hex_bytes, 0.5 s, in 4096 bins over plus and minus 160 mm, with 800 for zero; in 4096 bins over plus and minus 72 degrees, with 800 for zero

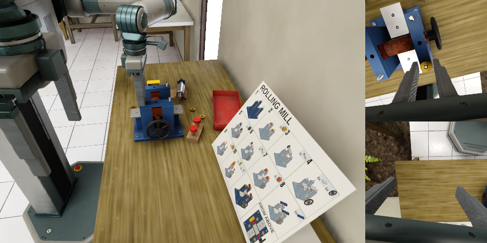R -219 286 315, 0 100 0, 2 0 100, 128. L -139 443 686, 0 100 0, 3 0 -100, 31. Base. Camera 1424, 0 62 79, 100 0 0

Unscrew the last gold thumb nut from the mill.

8008008008008008000008007F97FF8037FCE78C28800800800
